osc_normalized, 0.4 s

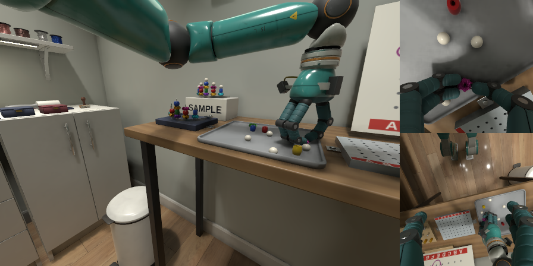R 370 41 1045, 0 0 -100, 0 100 0, 126, tips 0 -75 146, 12 74 147, -12 74 147. L 531 126 808, 1 0 -100, 89 -45 1, 15, tips 0 16 130, 12 -16 131, -12 -17 131. Base. Camera 156 66 918, 67 68 -28, 71 -70 0

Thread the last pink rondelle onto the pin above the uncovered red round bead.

[0.000, 0.000, 0.000, 0.000, 0.000, 0.000, -1.00, 0.000, 0.000, 0.000, 0.000, 0.000, 0.000, 0.000, 0.000, 0.000, -0.003, 0.007, 0.031, 0.000, 0.000, 0.000, 0.79, 0.000, 0.007, -0.003, 0.000, 0.000, 0.000, 0.000, -0.009, -0.001, 0.000, 0.000, 0.000]
